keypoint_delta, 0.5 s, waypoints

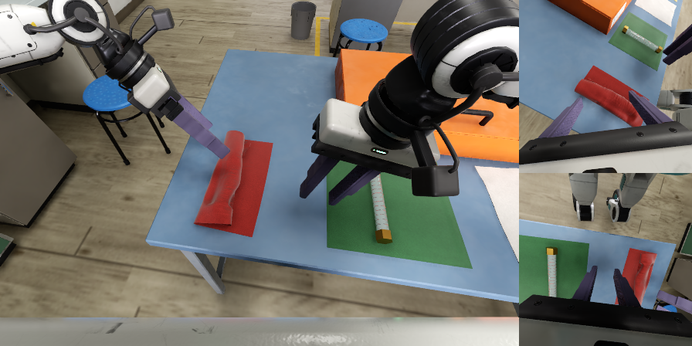R 100 346 203, -21 97 7, -96 -22 15, 40. L -96 361 344, 55 84 -2, 41 -29 -86, 110. Base. Head 0 55. Camera 458, 0 82 57, 100 0 0

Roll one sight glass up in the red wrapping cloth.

R527494496516500491515508490 L476524499512457465582460501 B500500500
